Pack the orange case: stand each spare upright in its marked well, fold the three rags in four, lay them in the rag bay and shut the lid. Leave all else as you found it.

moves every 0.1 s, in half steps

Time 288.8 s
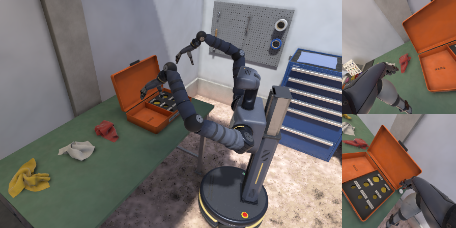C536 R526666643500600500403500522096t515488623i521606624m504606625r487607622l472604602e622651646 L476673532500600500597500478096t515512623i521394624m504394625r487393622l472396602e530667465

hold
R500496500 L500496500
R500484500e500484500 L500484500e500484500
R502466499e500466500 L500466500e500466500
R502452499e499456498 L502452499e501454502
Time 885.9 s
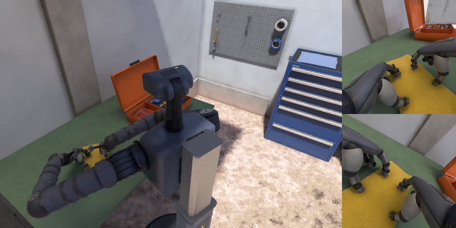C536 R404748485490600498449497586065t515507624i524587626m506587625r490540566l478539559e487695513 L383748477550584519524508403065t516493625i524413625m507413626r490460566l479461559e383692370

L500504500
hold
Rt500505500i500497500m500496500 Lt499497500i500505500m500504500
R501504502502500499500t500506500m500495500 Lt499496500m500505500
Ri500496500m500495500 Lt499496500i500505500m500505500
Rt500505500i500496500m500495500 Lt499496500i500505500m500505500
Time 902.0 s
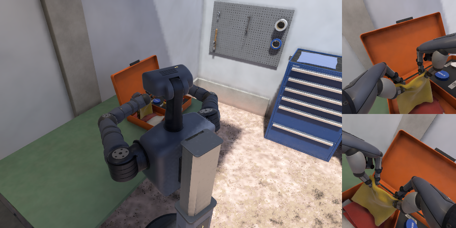C536 R462713599465594499414468539000t516534625i525548625m507549626r490543556l478542551e562683543 L450713580504587550569534436000t515465625i525452625m507449627r490457556l478458551e424674470

R527520482498500504500e537502492 L527520482497500502500
R527518482497500502500 L525518483497500502500
R527520482497500502500 L525518483497500502500
R525518483497500502500 L525520483
R523520485 L525520483497500502500e509524498
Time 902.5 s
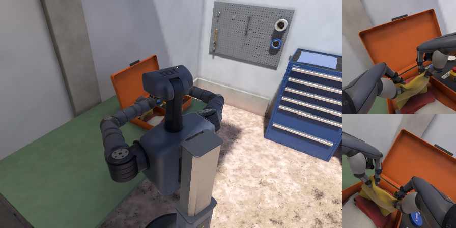C536 R469719594462592497415466540000t516534625i525548625m507549626r490543556l478542551e572684540 L457718575502588548568534435000t515465625i525452625m507449627r490457556l478458551e426678470

R523522485498500501500 L525520483e508528497
R523522485497500502500 L523522485497500502500e510528497
R523522485 L521522484e511520501
R523522485496500501500 L523522485498500501500e507510500
R523524485 L523524485498500501500
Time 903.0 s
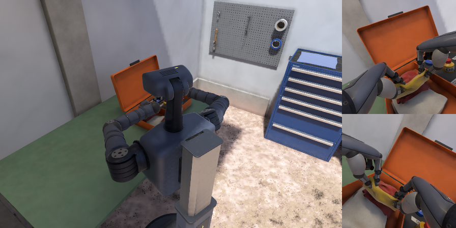C536 R475725590461592495415466541000t516534625i525548625m507549626r490543556l478542551e579686537 L463724571500589546568534435000t515465625i525452625m507449627r490457556l478458551e428684470

R522524486497500500500 L522526486496500501500
R520524487497498500500 L519526485
R520526487496498501500 L519524485497500500500e509524495
R519528488 L517526487497500500500e514534495
R519526488497500500500 L519528488497500500500e515528496
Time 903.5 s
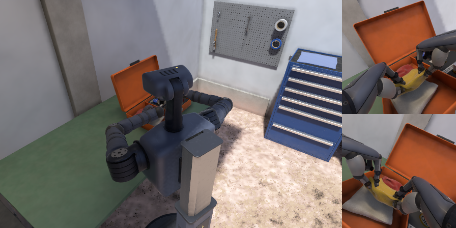C536 R481732587460591492415467541000t516534625i525548625m507549626r490543556l478542551e583687534 L468731567500590543568532434000t515465625i525452625m507449627r490457556l478458551e431689469

R517528489 L517528489497498500500e512518496
R514526492497500500500 L513528490497498500500e512514499
R510522493 L510524493497500500500e508514497
R506516495499500498500 L506514495
L502506496499500498500
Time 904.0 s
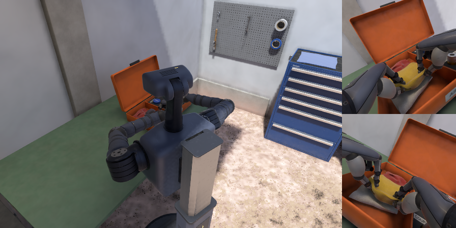C536 R484738584461592491415468542000t516534625i525548625m507549626r490543556l478542551e585689533 L472737565500591542568530433000t515465625i525452625m507449627r490457556l478458551e434693469

R502502499
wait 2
Rt500514496i497494498 Lm499508496
Rt500509497i498500499m500500498r500499502l500499501 Lt501492497i499500500m500502497r500501502l500501501
Rt499498499i500511501m500512500r500499503l500499503 Lt500503498i501489501m500490498r500501504l501502506
Rt499491499i500517500m500519500r500498508l501497506 Lt500510499i501481500m499483498r500503507l501502505
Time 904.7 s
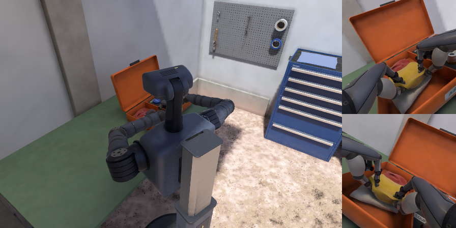C536 R484738584461592490415469542002t516535624i524551626m507553625r490542558l478541552e585689533 L472738565501591541568530433001t515464624i525449626m507446626r490458558l478460553e434693469

Rt499489500i500519500m499517500r500498507l501498507 L500500500t500513500i499484499m499483499r500502507l500501503
Rt500492500i499513499 Lt500509500i499488499m500490500l500500502
Rt500497500m500503500r500500502 Lt500503500i499495500
Ri500501500r500500502 Lr500500502l500500502
Rr500500501
R499498498 Ll500500502
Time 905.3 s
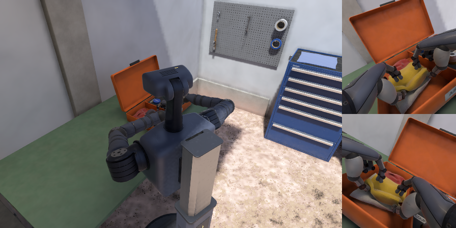C536 R484738584461592490415469542031t515524624i524569625m506570625r490540566l479539559e585689533 L472738565501591541568530433030t515476624i524431625m507430625r490460566l478461558e434693469

L500498500
R502496499 L502496499l501500501
R502494499 L502494499
R502494499 L502494499
R502492499 L500492497
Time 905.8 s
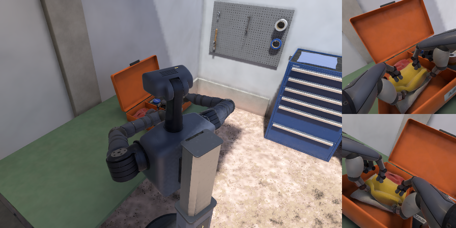C536 R485737584461592490415469542031t515524624i524569625m506570625r490540566l479539559e586688533 L472737565501591541568530433030t515476624i524431625m507430625r490460566l479461559e434693469

R503492498 L504492495
R505490496 L505490496
R508486494 L508486494
R510482493 L510482493
R510476493 L510478493
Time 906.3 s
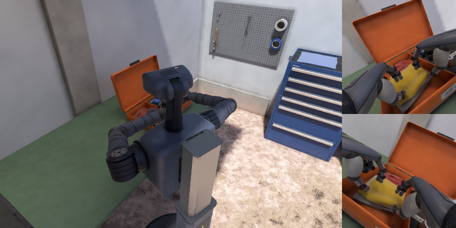C536 R486734583461592490415469542031t515524624i524569625m506570625r490540566l479539559e588686532 L474733563501591541568530433030t515476624i524431625m507430625r490460566l479461559e434692469

R510472493 L511472494
R510468493 L511468494
R511464494 L507462492e494478505
R508450497 L503450488
R507440502 L495440481
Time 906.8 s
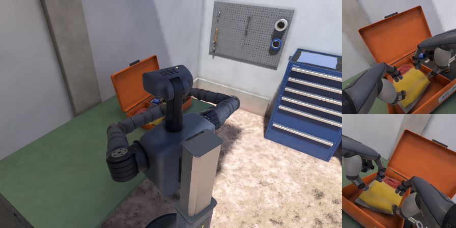C536 R489723582461592491415468542031t515524624i524569625m506570625r490540566l479539559e592681531 L476722561501591541568530433030t515476624i524431625m507430625r490460566l479461559e432688470

R505440506500506500500 L489442473503498498500
R506446508500510503500 L482448466504496495500e463482491
R507454512501514504500 L478456459507496492500e454470490
R505458514502518503500 L477462454507496492500e452468487
R505466514502518503500 L477468454507494492500e457480483
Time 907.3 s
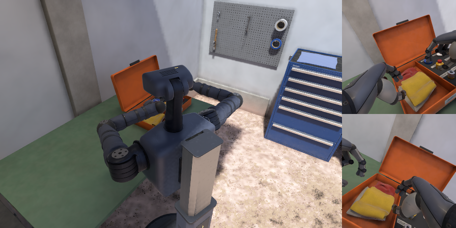C536 R490711585459591495420467550031t515524624i524569625m506570625r490540566l479539559e595676530 L472711552504589546572530437030t515476624i524431625m507430625r490460566l479461559e422681467

R504468512502516503500 L478472459507494492500e462482484
R503476510501512502500 L483478465505496494500e467474487
R502480509501510502500 L486482473504498495500e474476490
R502486506501508502500 L491486482502498496500
R502490503501506502500 L493490488
